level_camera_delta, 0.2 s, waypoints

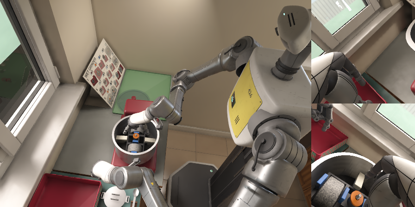R -27 882 553, -2 100 -4, -100 -1 5, 70, tips 9 -7 134, 16 110 135, 7 47 80, -11 43 71. L -158 899 346, -15 99 8, 88 17 -44, 19, tips 15 -26 134, 16 -76 135, 7 -46 80, -11 -44 71. Base. Camera 1101, 6 76 65, 100 -8 0

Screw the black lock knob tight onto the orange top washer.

R500500500500500500503t499497499i500502499m500500500r500500499 L500500500500500500501t500501501i500500500m500500500r500500500 B500500500
